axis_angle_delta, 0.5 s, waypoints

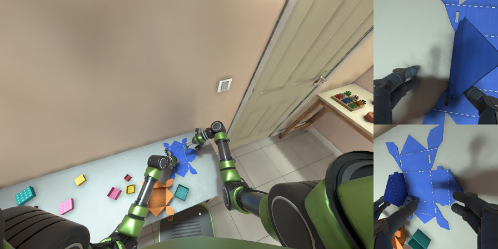R 493 -87 89, -5 37 -93, 13 -92 -38, 57, tips 0 -39 145, 12 36 146, -12 34 147. L 430 75 23, 25 14 -96, 17 -98 -10, 60, tips 0 38 146, 12 -39 147, -12 -38 147. Base. Camera 102 -8 903, 59 -6 -81, -11 -99 0

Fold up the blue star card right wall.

right position: 0.5 -2.6 -2.9; rotation: 0.99 0.15 0.00 3.6; gripper: 6.0; thumb: 0.0 0.0 0.0; index: 0.0 0.1 0.0; middle: 0.0 0.4 0.0
left position: -0.1 0.2 -0.8; rotation: 0.92 0.38 0.07 2.1; gripper: 6.8; thumb: 0.0 0.9 0.1; index: 0.0 0.0 0.0; middle: 0.0 0.0 0.0
base: 0.0 0.0 0.0
